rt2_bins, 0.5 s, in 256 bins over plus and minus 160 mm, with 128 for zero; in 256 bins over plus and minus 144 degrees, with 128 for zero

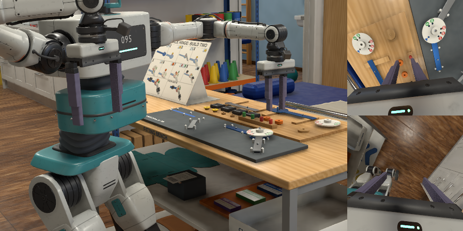R 303 -319 239, 0 0 -100, 0 -100 0, 128. L 406 503 86, 0 -1 -100, -56 -83 0, 42. Base. Camera 1107 -1222 522, -53 81 -24, 84 54 -4

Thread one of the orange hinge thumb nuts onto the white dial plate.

0 128 128 128 128 128 128 0 127 150 117 128 128 136 172 128 128 128
